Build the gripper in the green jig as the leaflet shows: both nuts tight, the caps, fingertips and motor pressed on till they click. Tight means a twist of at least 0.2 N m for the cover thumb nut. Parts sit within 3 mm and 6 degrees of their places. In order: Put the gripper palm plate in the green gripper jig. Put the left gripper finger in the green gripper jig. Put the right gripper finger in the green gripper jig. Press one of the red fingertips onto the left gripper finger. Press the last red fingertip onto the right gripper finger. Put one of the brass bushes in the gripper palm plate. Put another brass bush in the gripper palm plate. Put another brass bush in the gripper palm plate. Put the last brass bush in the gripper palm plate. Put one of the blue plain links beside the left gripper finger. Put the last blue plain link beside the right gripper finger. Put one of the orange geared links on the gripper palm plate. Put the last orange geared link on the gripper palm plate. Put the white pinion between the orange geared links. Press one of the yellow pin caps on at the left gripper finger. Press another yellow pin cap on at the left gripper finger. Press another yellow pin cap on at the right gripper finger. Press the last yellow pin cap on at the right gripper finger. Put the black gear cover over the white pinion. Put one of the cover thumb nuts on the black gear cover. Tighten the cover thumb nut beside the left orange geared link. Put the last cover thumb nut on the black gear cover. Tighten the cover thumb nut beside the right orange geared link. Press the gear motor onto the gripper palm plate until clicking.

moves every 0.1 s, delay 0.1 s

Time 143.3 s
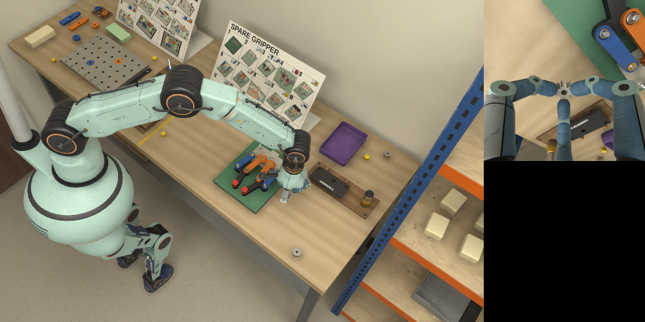C555 R541808438501600500539500592020t500481632i516508632m485508632e467701446

R483500558501499501500
R484501555501499501500
R486504550
R490509536
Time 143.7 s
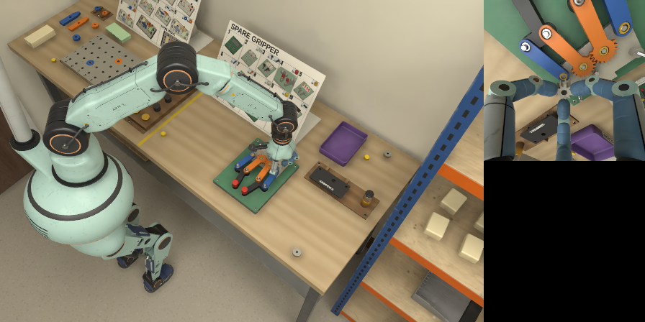C555 R534809464500600500537500593020t500481632i516508632m485508632e463696460

R495514520
R498512507
R500506501
hold
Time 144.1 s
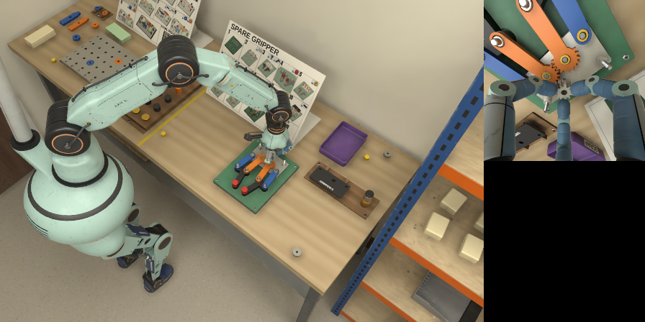C555 R531813474500600500537500593020t500481632i516508632m485508632e463697465

R500501500
hold
hold
R500500500500499500500
R500500500500497500500
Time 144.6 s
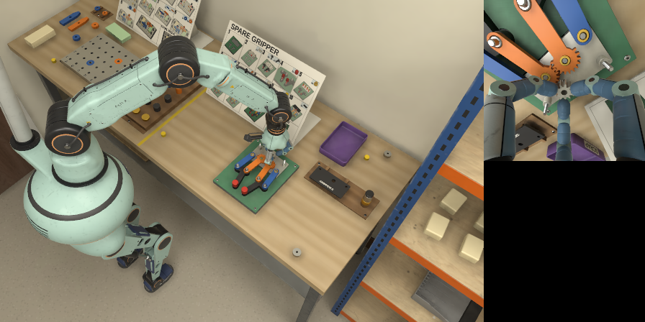C555 R531814474500600500537500593020t500481632i516508632m485508632e463698465

R499501500499496500500
R499504500
R500505500
R501505500
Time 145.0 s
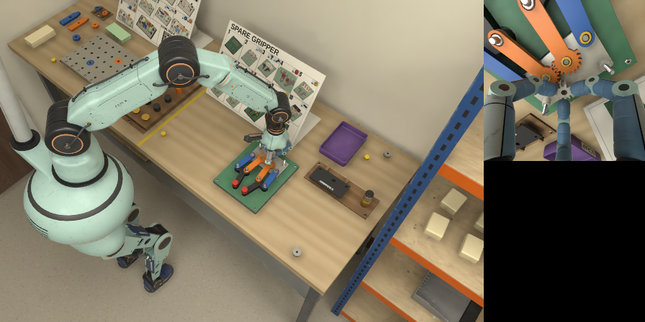C555 R531815474500600499533501594020t500481632i516508632m485508632e463698466

R500506500
R500507499
R500506499
hold
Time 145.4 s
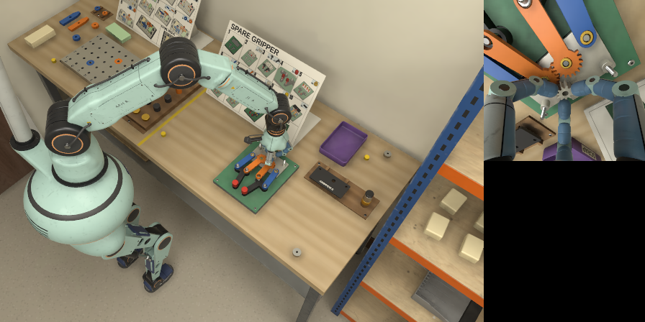C555 R531816474500600499533501594020t500482631i516509633m485509632e464699466

R499503499i492495494
hold
hold
R500495499
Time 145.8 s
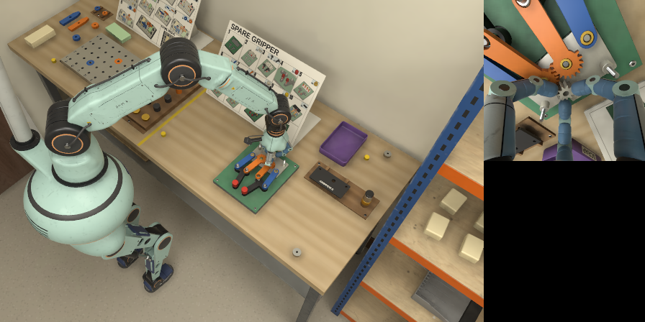C555 R531817474500600499533501594020t500482632i516509633m485509632e464700466

R500488500
R500490500
hold
hold
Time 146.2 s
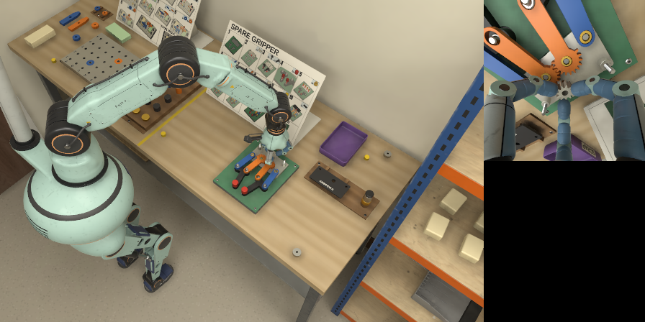C555 R531814474500600499533500594020t500482632i516509632m485508632e463698466

hold
hold
R499500499504500500500
R499499499507501500500
R500499499508502500500
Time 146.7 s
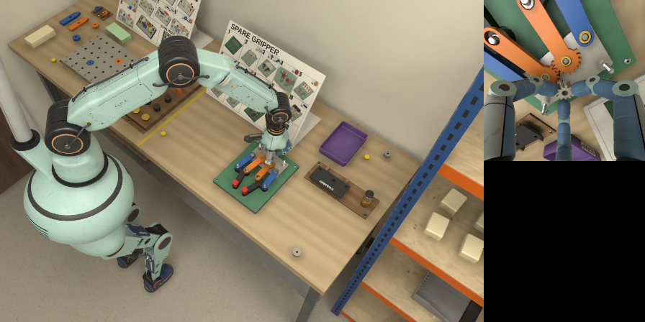C555 R531814474500600502533498594020t500482632i516509632m485508632e463697465

R500499499508501499500
R500500499506501499500
hold
hold
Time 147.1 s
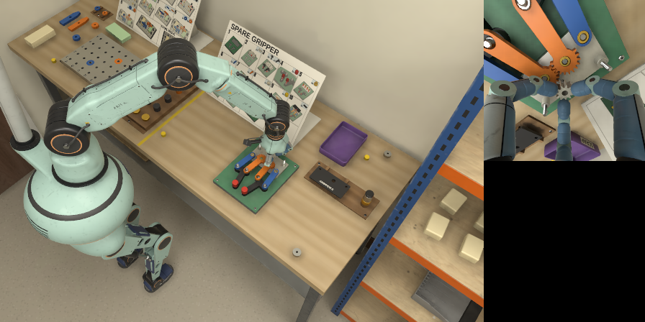C555 R531814474501599512535488593020t500482632i516509632m485508632e463696462

hold
hold
R501501500
R501503500
R500505500
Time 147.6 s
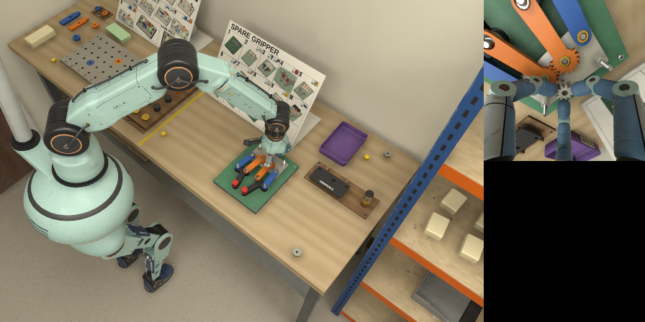C555 R531814474501599513535488593020t500482632i516509632m485508632e463697461

R500506500
R500506500
R500504500
Ri492494494
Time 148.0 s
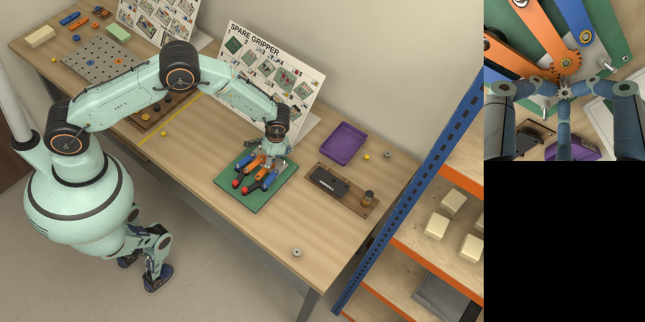C555 R531816474501599513535488593020t500482632i516509632m485508632e464698462

hold
hold
Rt500502499i496497497m504499498
Rt500501500i499500500m500500501
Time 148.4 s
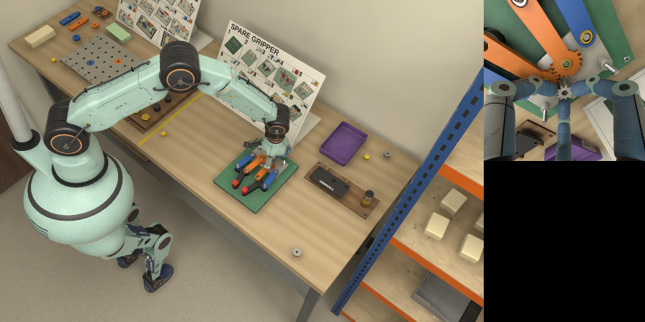C555 R531817474501599513535488593020t500482632i516509632m485508632e464698462

Rt500498500i502501500m498501500
Rt500495500i504502500m496502500
Ri504502500
Rt500497500m496502500
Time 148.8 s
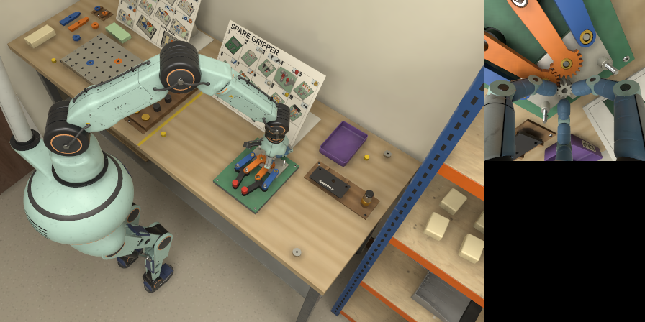C555 R531817474501599513535488593023t500480632i517510632m484509632e464698462

hold
R500501500
hold
Rt500499501
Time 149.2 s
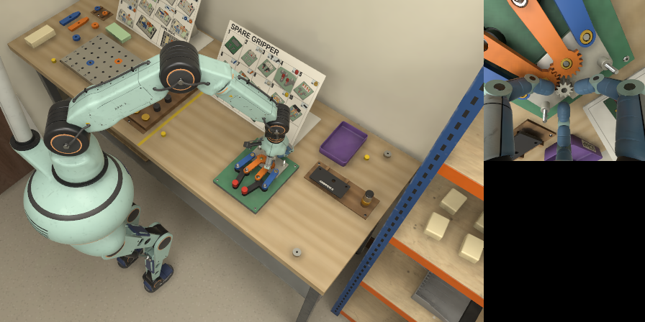C555 R531817474501599513535488593030t500477632i520511633m480511632e464698462

hold
R500501500500499500500
hold
R500501500500500500500
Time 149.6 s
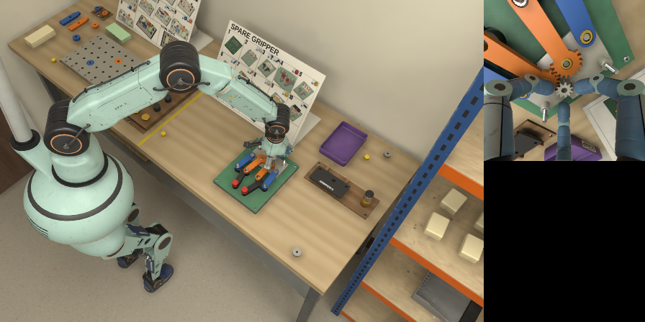C555 R531817474501599513535488593030t500477632i520511633m480511632e464698462

R500496500t500498501
R500483500
R496469502500499500500t500500501
R487458508500497500500t500501500m500501500
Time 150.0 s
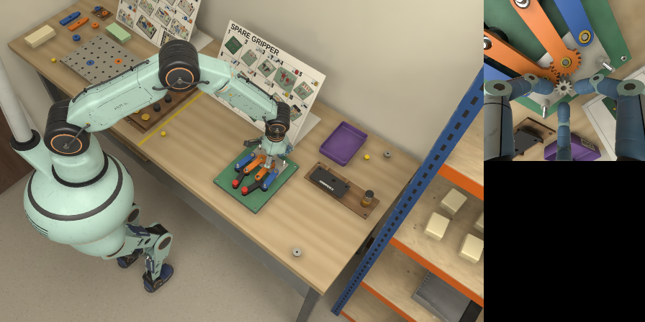C555 R531814474501599512535488593031t500476633i520511633m480511632e463696462

R474459515499495500500
R458472523499494500500
R447488529499494500500
R443496532499494500500
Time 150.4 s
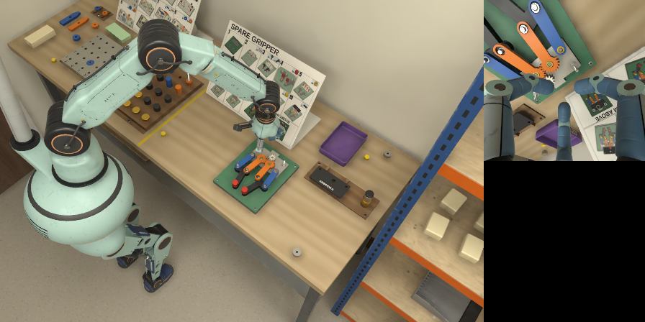C555 R520798480501599512529488595031t500477633i520511633m480512632e451681465

R442499532499494500500
R442500532499494500500
R443500532499494500500
R442500532499494501500
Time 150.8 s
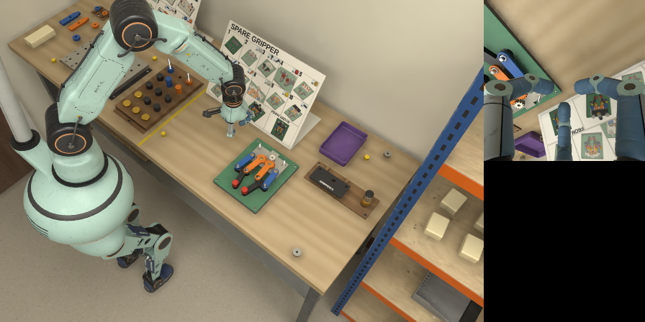C555 R495797494502599510520490597031t500477633i520511633m480512632e437671471

R442500532499494501500
R443500531499494500500
R443500531500494500500
R444500531500494501500
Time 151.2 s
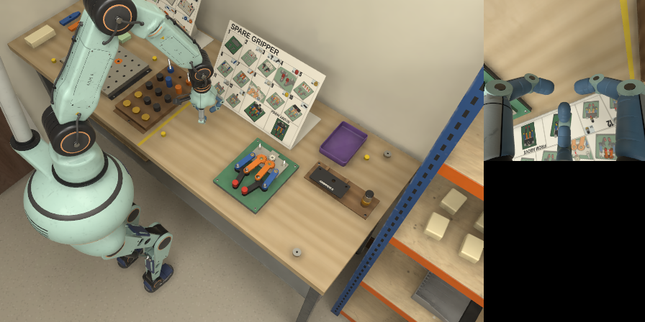C555 R469797508501600508511492599031t500477633i520511633m480512632e424664477

R443500532499494501500
R443500533499494500500
R444500533500494500500
R443500532500494501500
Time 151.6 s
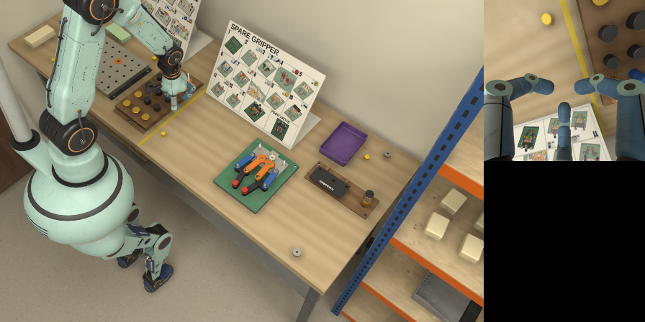C555 R444797522502600507502493600031t500477633i520511633m480512632e412661482

R444500532500494501500
R444500532499494501500
R442500534499494501500
R443500534500494500500
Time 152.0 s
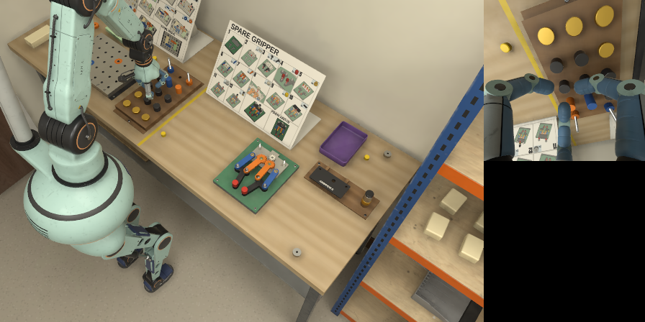C555 R419797536501600506493494600031t500477633i520511633m480512632e403661488

R443501533500494500500
R442501533499494501500
R442500534499494501500
R443500534500494501500
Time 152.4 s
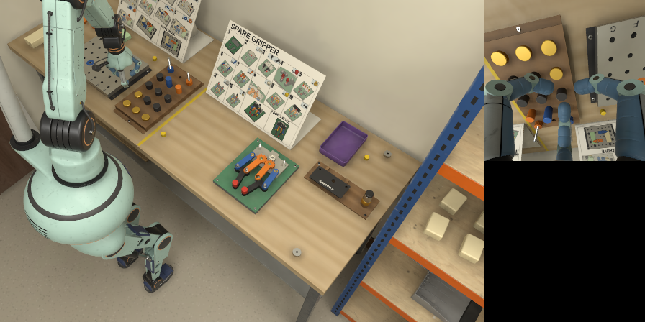C555 R394797550501600504484496599031t500477633i520511633m480512632e393664496

R443501534500494501500
R443501534499494501500
R442501534499493501500
R443501534500493501500
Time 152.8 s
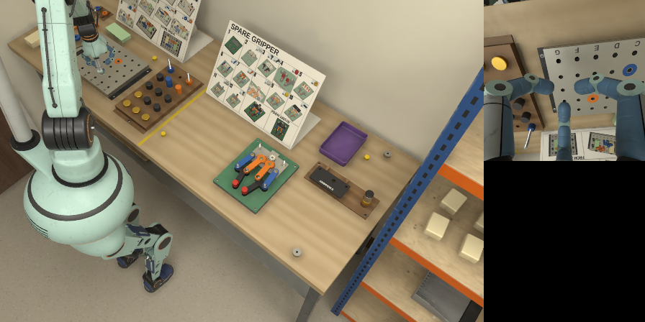C555 R368797564501600503475497597031t500477633i520511633m480512632e382670505

R443500533500494501500
R442500533500494501500
R443501534500494500500
R443501534499494500500
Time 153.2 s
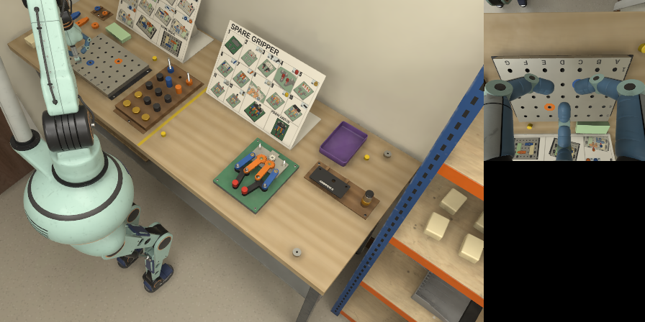C555 R343797578501600502466498594031t500477633i520511633m480512632e369679514

R443504533499494501500
R445511531500494501500
R453523527500494501500
R469540518500494501500
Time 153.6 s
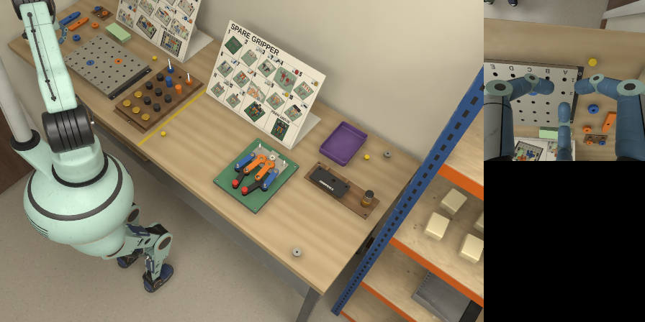C555 R318799592501600500457500590031t500477633i520511633m480512632e354697523

R485548510500495501500
R495543504501497501500
R500529501
R501514500
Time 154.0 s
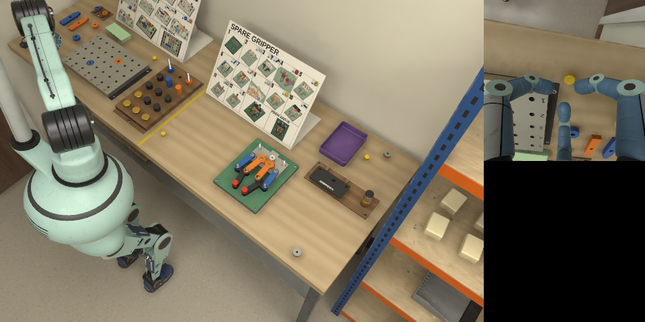C555 R309816597500600499451501587031t500477633i520511633m480512632e347715529

hold
hold
R498504503t500501500i499500500m501499500
R495510506t500502499i497499499m503499499
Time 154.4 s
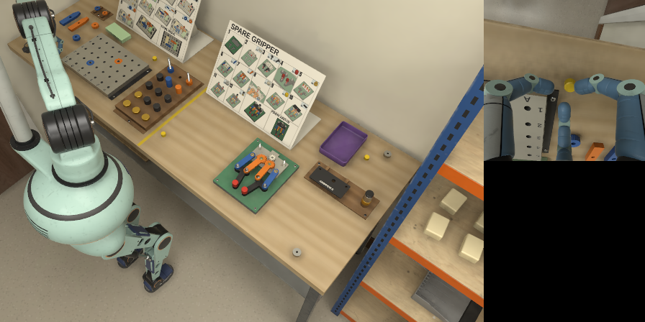C555 R309820597500600500451500587031t500477633i520511633m480512632e347717530

R496514505t500500499i499500500m500500501
R498514502t500502499i497498499m502499499
R500508500t500500501i500500501m500500501
Ri501500500
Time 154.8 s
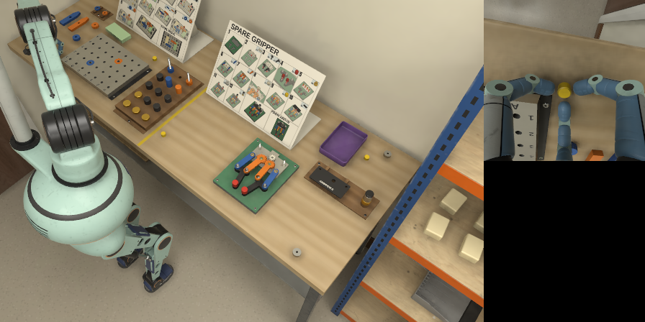C555 R308825599500600500451500587028t500478632i518511632m481511632e345723531

hold
hold
Rt500512500i490495500m510494500
R500501500t500503498i496498498m504497497
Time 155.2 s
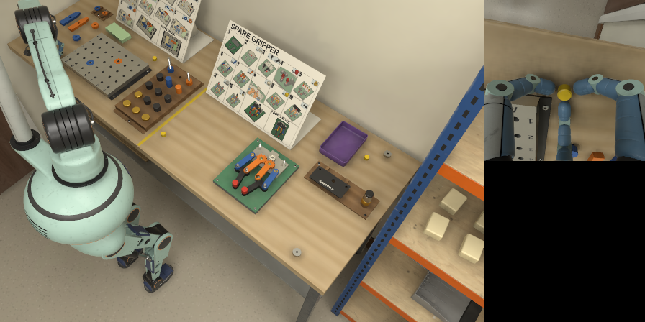C555 R308826599500600500451500587028t500478633i519511632m481511633e345723531

Rt500503499i497499500m504498499
Rt500500499i498499499m502499499
Rt500506498i492495496m508495496
Rt500510495i486492491m514492491
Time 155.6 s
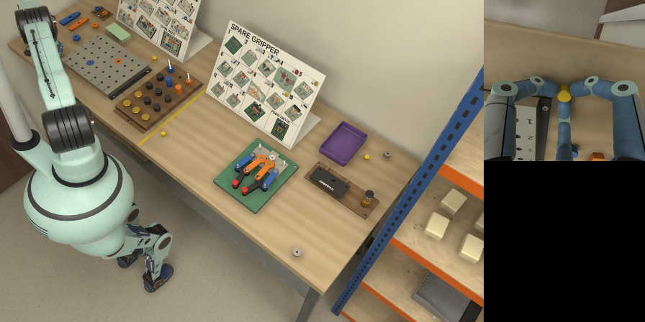C555 R308826599500600500451500587017t500483632i514508632m486508632e345723531

Rt500512493i485491489m515491489
Rt500511493
R500492500m515493489
R500479500
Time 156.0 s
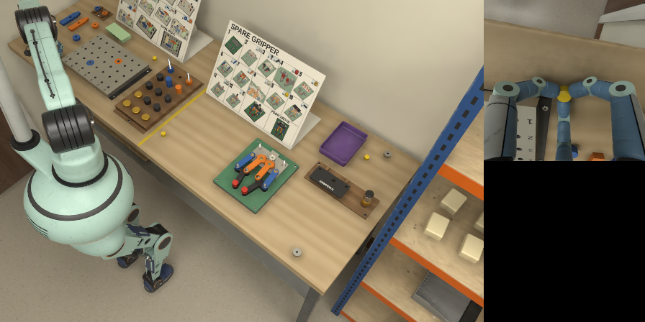C555 R308826599500600500451500587013t500485632i513507631m488506632e345723531

R501462499500499500500
R503448497
R515446490
R533459477499499499500
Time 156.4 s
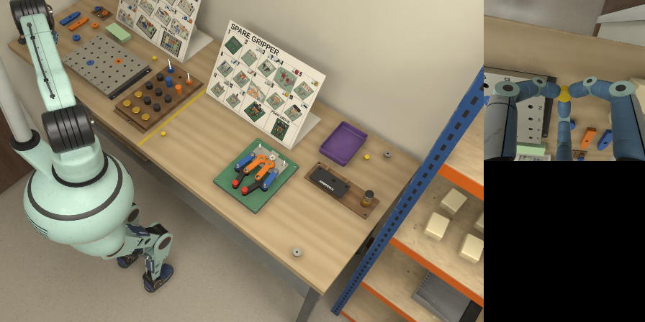C555 R309807598500600501450499587013t500486631i513507632m488507632e347712528

R548474467
R554489462
R557498461499499500500
R557500461
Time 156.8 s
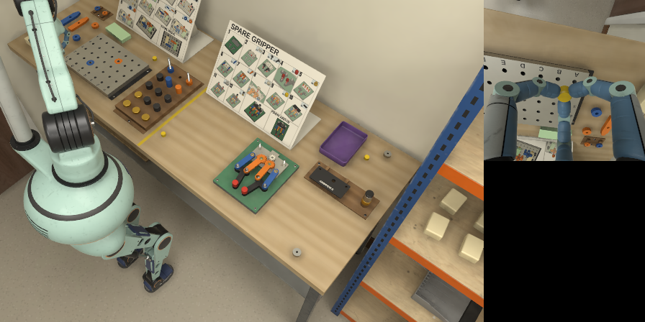C555 R329798584500600501449499586013t500486631i513507632m488507632e359689520

R557500460
R557500459499499499500
R556500461
R556500461
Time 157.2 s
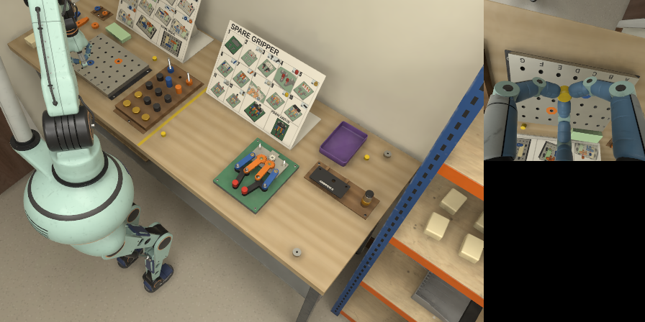C555 R354798567500600501448499585013t500486631i513507632m488507632e373674510

R556500461499499500500
R557500461
R557500461
R556500460499499499500
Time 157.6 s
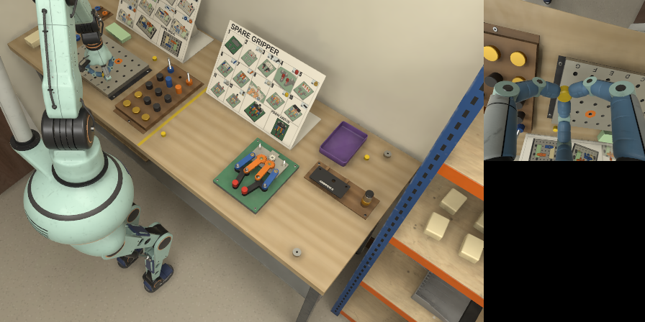C555 R379798550499600500447499585013t500486631i513507632m488507632e386666500

R555500461
R556500462
R556500462500499499500
R556500461
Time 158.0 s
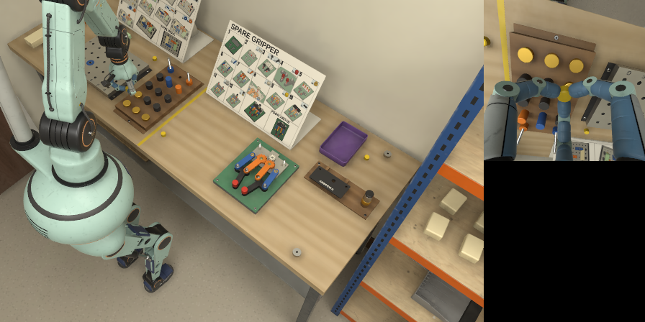C555 R404798533499600500446499584013t500486631i513507632m488507632e396661490

R556500462499499499500
R557500462
R556500462
R556500463500499499500
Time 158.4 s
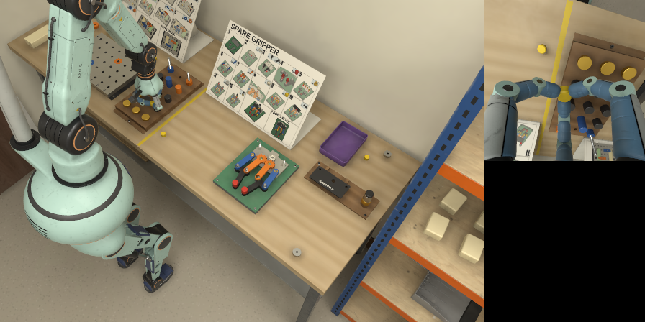C555 R428798516499600500445499583013t500486631i513507632m488507632e406659481

R556500463
R557500462499499499500
R558501461
R558501462499499499500
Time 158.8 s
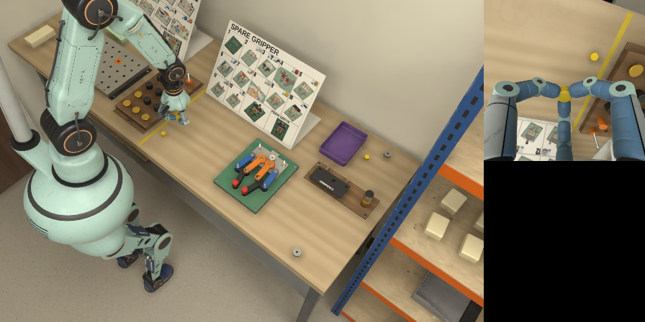C555 R453798499499600501443499582013t500486631i513507632m488507632e415660475

R558500462
R557500462
R558501461499499499500
R558501462
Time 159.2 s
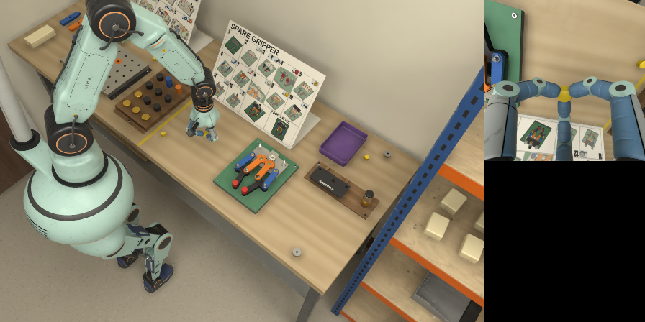C555 R477798482499600501442499582013t500486631i513507632m488507632e427664469

R554508464499499499500
R547522469
R535531478
R517533489
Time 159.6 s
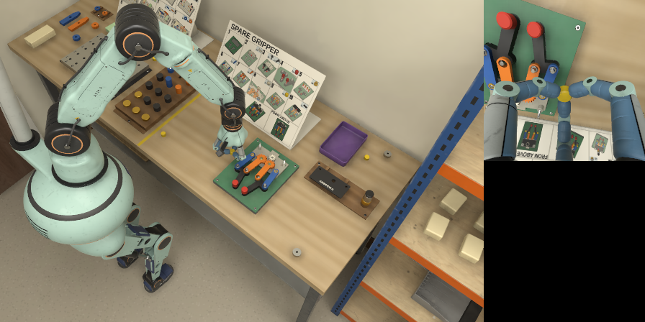C555 R499804467499600500441499581013t500486631i513507632m488507632e442672464

R505526497
R501514500
R501505501
hold
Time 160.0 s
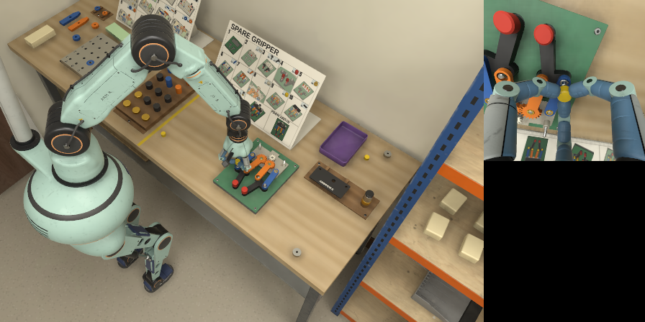C555 R501813466500600500441500581013t500486631i513507632m488507632e450680463

Ri485492489m515494489
hold
hold
R500501499
R499504499
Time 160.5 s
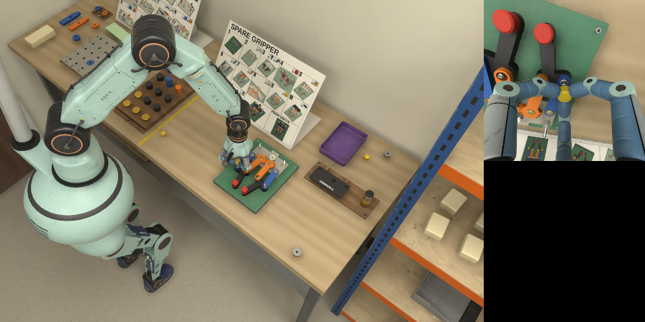C555 R501813466500600500441500581013t500486631i513508632m488507632e450680463

R499505499500501500500
R500505499500507500500
R500505499500514500500
R500505499500518500500
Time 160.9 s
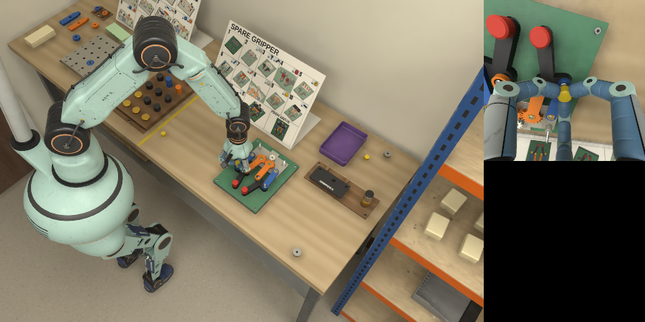C555 R501815465500600500448500585013t500486631i513508632m488507632e451681463

R500504500500518500500
R500502500500511500500
hold
hold
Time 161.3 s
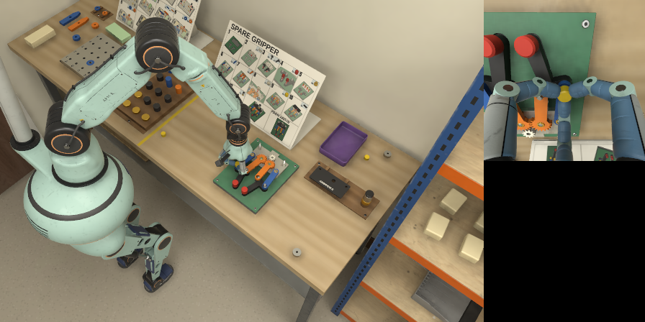C555 R501816465500600500466500594013t500486631i513508632m488507632e452682463

R500502500
R500505500
R500506500
R500506500
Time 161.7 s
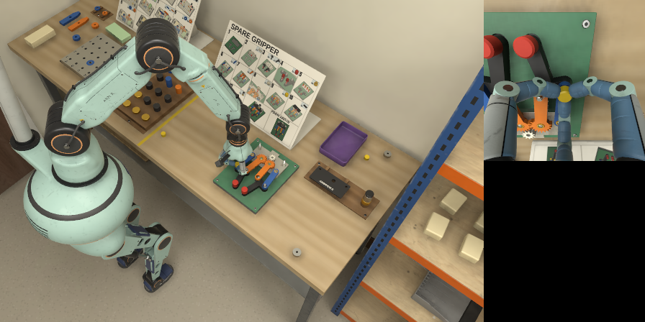C555 R501817465500600500466500594013t500486631i513508632m488507631e452682463

hold
R500505500
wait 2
R500503500t500505497i492496495m508497495
R500501500t500500501i499500500m501500500
R500499500t500498500i502501500m498501500
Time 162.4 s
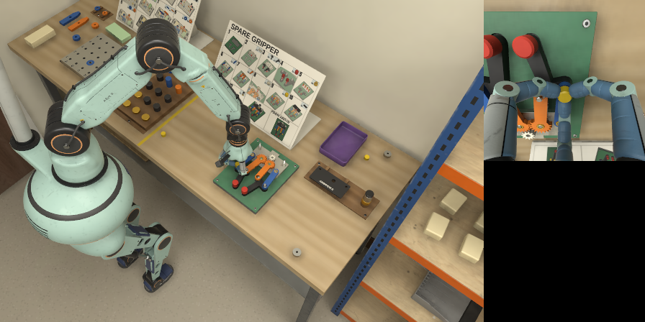C555 R501817465500600500466500594013t500486631i513508631m488507631e453682463

R500497500t500496500i504502500m496502500
R500489500t500494500i505502500m494503500
R498478502t500494500i504502500m494503500
R491467513500501500500t500497501i502501501m496502501
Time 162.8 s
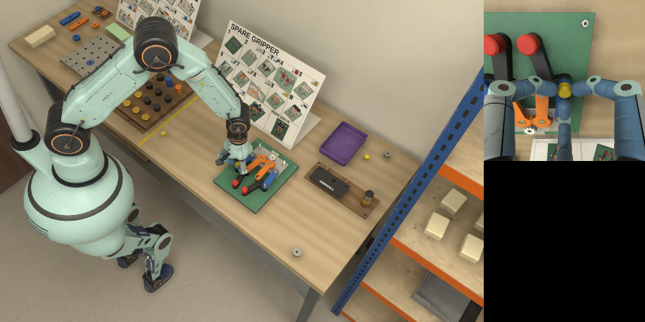C555 R501814465500600500466500594023t500480632i517510632m484510631e451681463

R483461527500503500500
R473471542500504500500
R466488551500504500500
R464497556500503501500
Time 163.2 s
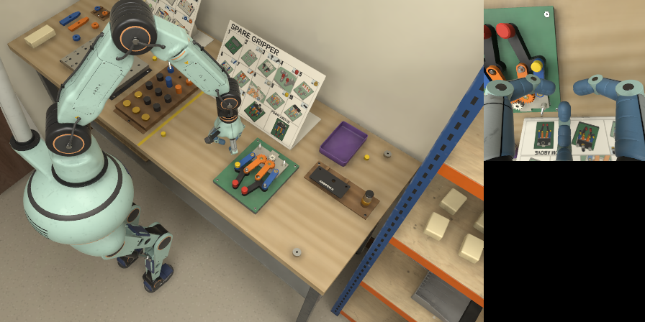C555 R492801479501600500470500595028t500478633i519511632m481511632e439671467

R464500556500503501500
R463500557500504501500
R464500556501504500500
R463501558501504500500
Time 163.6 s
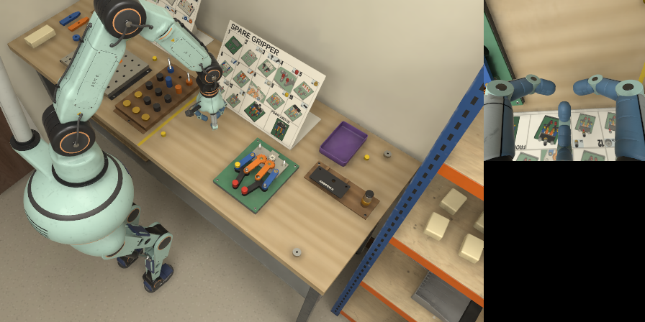C555 R476800504501600499475501597027t500478633i519511632m481511632e430668478

R463501557501504501500
R464501556501504501500
R464501557501504501500
R464500558501504501500
